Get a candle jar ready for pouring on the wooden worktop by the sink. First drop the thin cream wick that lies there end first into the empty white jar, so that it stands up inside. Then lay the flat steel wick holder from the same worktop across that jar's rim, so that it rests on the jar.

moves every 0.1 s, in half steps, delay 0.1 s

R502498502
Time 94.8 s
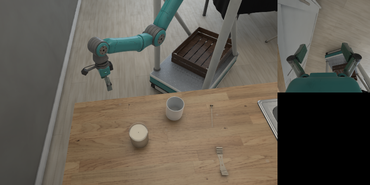C554 R441694408496599489456508590096

R516496507495500505500
R537492518489498513500
R563486525485496518500
R584482528484492520500
R598478525482490520500
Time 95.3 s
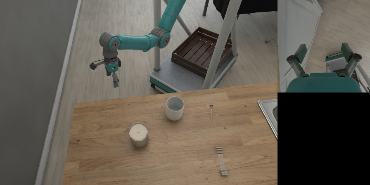C554 R451692412486597480453512588096

R605474520482488520500
R607472511485486518500
R607472503487484515500
R605472493487482513500
R606470487487482513500
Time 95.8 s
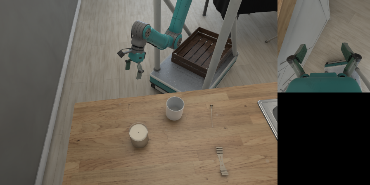C554 R480685415473589462440515579096

R606468478488480511500
R604468471490478508500
R601470465492478508500
R600470459492478508492
R596470454493478506500
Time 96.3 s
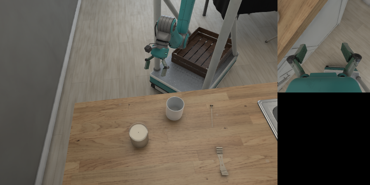C554 R508677408473581448425515564096

R593472449497478505484
R589472441498478502500
R586474436500478502475
R583476432502480502500
R580480429506480501469
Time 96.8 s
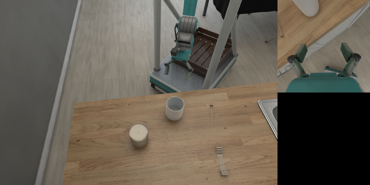C554 R533670392481580443413513547089

R575482424508482500500
R570484419511486502491
R563486416515486501500
R559488413518488500494
R552492411522490499500
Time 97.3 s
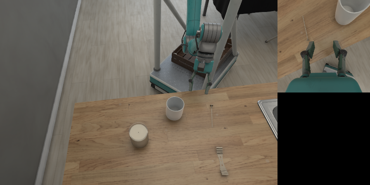C554 R553666369488586450406507535052

R547496410524492499500
R539500416518494500500
R528502424513496501500
R519502438506496501500
R512500452
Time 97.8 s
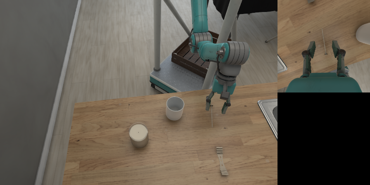C554 R564667347490593466405500530049

R506500470498498500500
hold
hold
hold
hold
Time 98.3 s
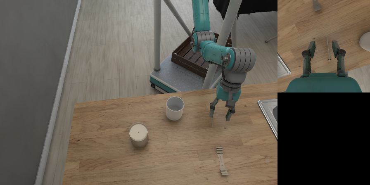C554 R566667340490593466404500528049

hold
R497494503
R497494505
hold
hold
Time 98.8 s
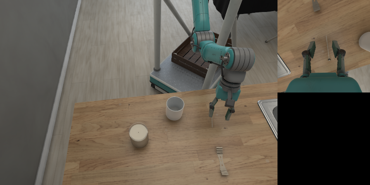C554 R566667340490593466404500528049

hold
R493512497500500500477
R487528495
R487536495
R489534496
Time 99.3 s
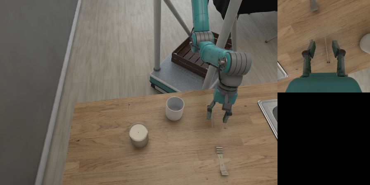C554 R564672339490594466404500528049

R494532499
R496526501
R498518500
R498510502
R500504502
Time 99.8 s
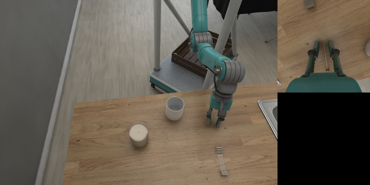C554 R562679338490593466404500528026

hold
R500502502500500500490
R500502502500500500490
R500502502500500500490
hold
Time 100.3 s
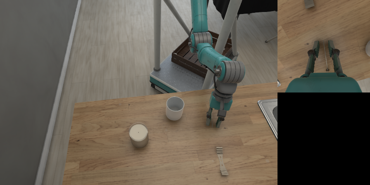C554 R562679338490593466404500528026

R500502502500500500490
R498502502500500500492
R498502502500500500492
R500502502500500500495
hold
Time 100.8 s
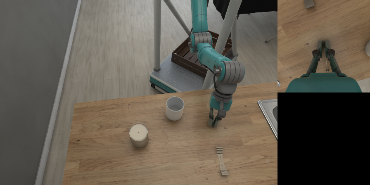C554 R562680338490593466404500528005

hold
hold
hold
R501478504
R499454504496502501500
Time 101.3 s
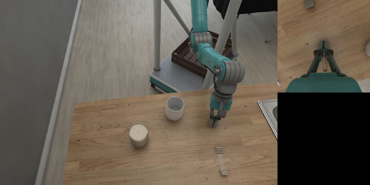C554 R562680338490594466404500528001

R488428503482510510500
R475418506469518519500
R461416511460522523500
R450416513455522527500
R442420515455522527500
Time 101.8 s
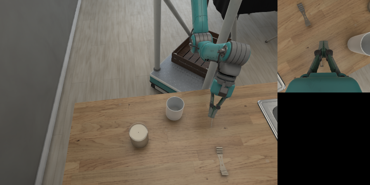C554 R556660339472580446409496541000

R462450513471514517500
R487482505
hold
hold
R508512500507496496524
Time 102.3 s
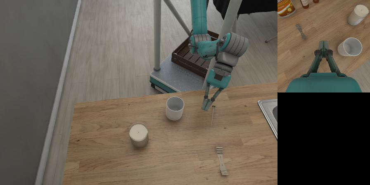C554 R549652340460566437413495549000

R518528498516492490500
R524536497522490487500
R530542495526488486500
R530544495528488486500
R528542498526488486500
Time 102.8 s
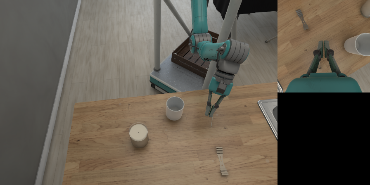C554 R556661339472581448409495541009

R524540499523490485500
R518536500521492485500
R513534501518492488500
R510532500514494491500
R508532500509496494500
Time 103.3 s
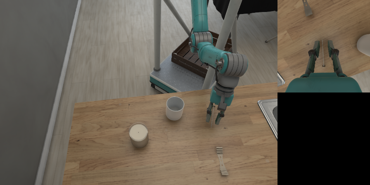C554 R561673338487592464405499532024

R505530503
R503524503
R502516502
R500506502
R500504502500500500490
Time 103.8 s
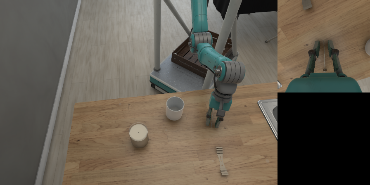C554 R562679338489593466405500531024

R500504502500500500490
R500504502500500500490
hold
R500504502500500500485
hold
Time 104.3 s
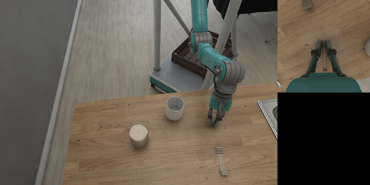C554 R562679338489593466405500531014

hold
hold
hold
hold
hold
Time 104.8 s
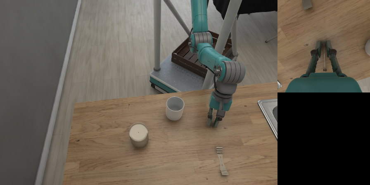C554 R562679338489593466405500531013

hold
hold
hold
hold
hold
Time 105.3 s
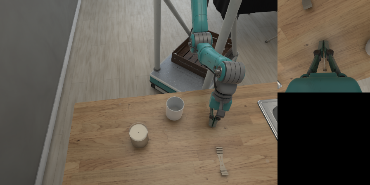C554 R562680338489593466405500531001

R498480502
R497454503497502503500
R488430503482508510500
R479420505469516519500
R463416510460520523500
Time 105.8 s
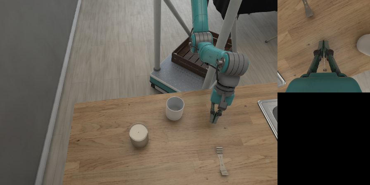C554 R560669338483589459406498535001

R450414513455522527500
R440418517453522527500
R436420518453522529500
R429426520453520529500
R425432523453518529500
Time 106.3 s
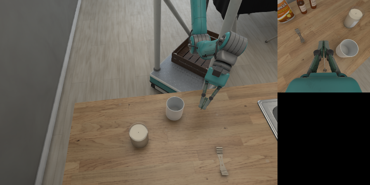C554 R545647341454558433416496555001

R423442523456518530500
R427452522459516530500
R435472523465512526500
R441490521472510523500
R454504516479508517500
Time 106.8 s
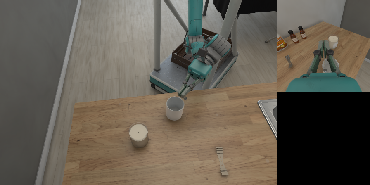C554 R526636347435518426425499566001

R470510511485506514500
R485508507492504508500
hold
hold
hold
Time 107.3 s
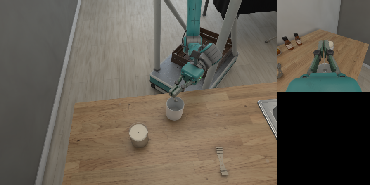C554 R520638348431505428428500569001

hold
hold
hold
hold
R503520503495500503500
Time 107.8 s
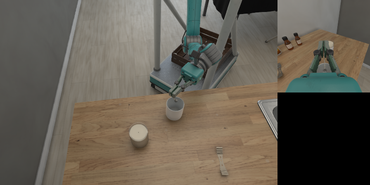C554 R520638348431505428428500569001

R503544503491500506500
R503556503492500508500
R503558505492500508500
R503550505493498508500
R501542504497498505500
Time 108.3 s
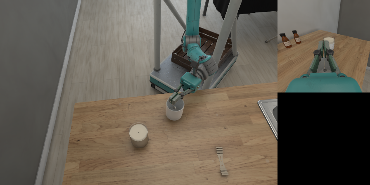C554 R521651349431496428428500569001

R501530504498500500500
R501518504498500500512
R500506502500500500500
hold
hold
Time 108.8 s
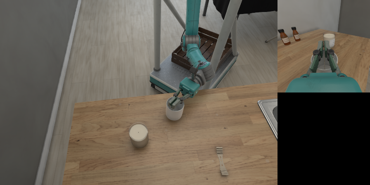C554 R521657349431495428427500569010

hold
hold
hold
hold
R509474512496500491530
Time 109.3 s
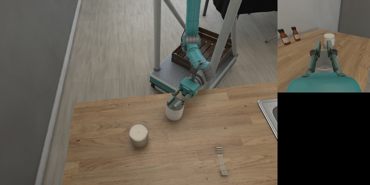C554 R521657349431495428427500569018

R518452518488498476500
R527448510480498455500
R532458497473500434500
R539472481469502425500
R544484470470504423500
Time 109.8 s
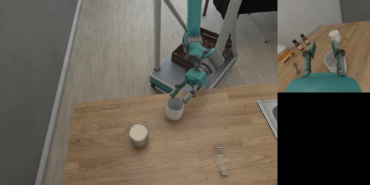C554 R528647350433510427435540565048

R545494463472506422500
R543500462474510422500
R540508460479514423500
R540510460481516422500
R540514460483520422500
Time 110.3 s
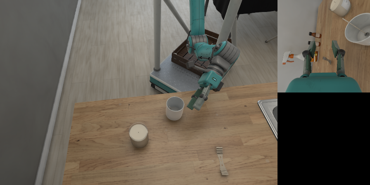C554 R540648339444539427491585552048

R540516458485524423500
R540518460487526425500
R538520461491528424500
R536522461494532426500
R537524463498534427500
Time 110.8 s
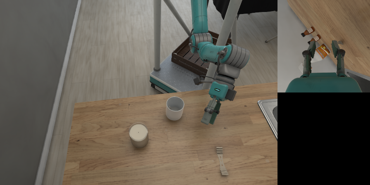C554 R551654326465565433563570535048

R537526465500536428500
R534528468504536434500
R531528473507534441500
R524524478508530451500
R519520483506524462500
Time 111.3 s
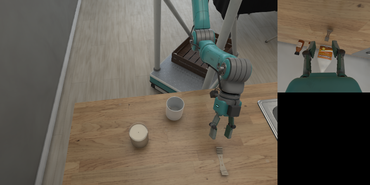C554 R561663317490582444598517507048

R514516489506518472500
R505506497503508485500
R500498502501502494500
hold
hold
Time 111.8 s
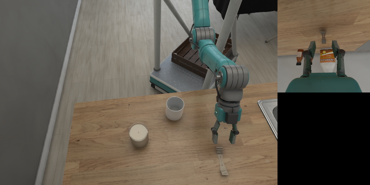C554 R563666315498585448600499496048

R501512496498500500487
R502526489
R502534489
R500532492
R499528496
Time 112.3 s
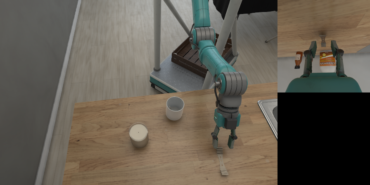C554 R563673312498585447600500496036

R500522500498502500500
R500516502
R500510502
R498504502
hold
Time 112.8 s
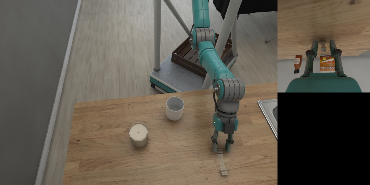C554 R563678311498585447600500495035

hold
R501496504500500500482
hold
hold
hold
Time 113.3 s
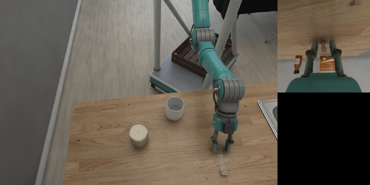C554 R563679311498585447600500495035

hold
hold
hold
R498496502500500500494
hold
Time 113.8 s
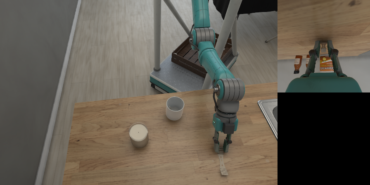C554 R563679311498585447600500495021

hold
hold
R499474504500498500500
R496450509500496500500
R483436524500494498500
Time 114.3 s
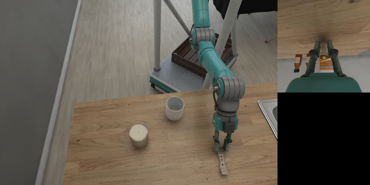C554 R563675312498585447600500496021

R468436542499492496500
R457440557499490496500
R449446567499488496500
R446450571499488496500
R442456572500488498500
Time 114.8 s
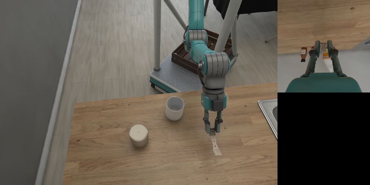C554 R552660325505584446600497505021

R441462575498488500500
R441466575498488500500
R441468577498488500500
R439470577498488500500
R441478575498488502500
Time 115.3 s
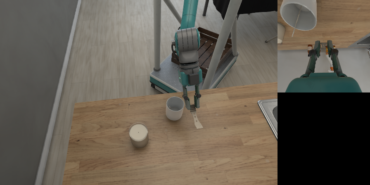C554 R536650345511582445599497516021

R446484569497488505500
R454490561497490505500
R460494552498492502500
R468500540498494502500
R478502530498496502500
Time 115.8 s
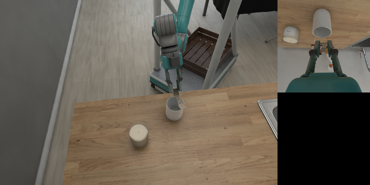C554 R523647361514581443597501525021

R487500517
hold
hold
hold
R502510500504496501500
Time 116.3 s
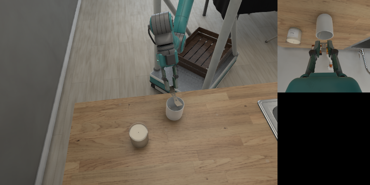C554 R520648364514581443596502526021

R504522499508494500500
R504526499510494500500
R504526499508494500500
R502524502
R500520502
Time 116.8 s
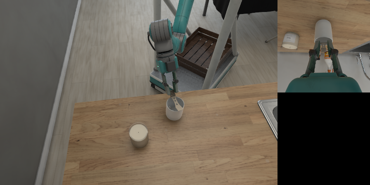C554 R521654363516585450595500531021

R500512502500500500500
R500506502500500500517
R500502502
hold
hold
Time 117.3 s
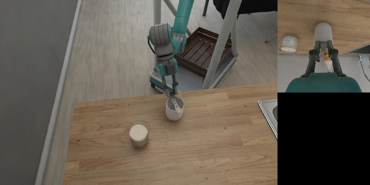C554 R521658363516585450595500531021

hold
hold
hold
hold
hold
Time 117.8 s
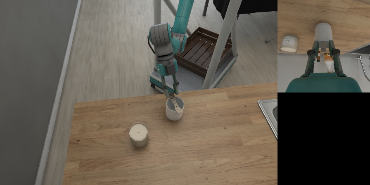C554 R521658363516585450595500531036

hold
hold
hold
R500480510494502499500
R496460519484504500513
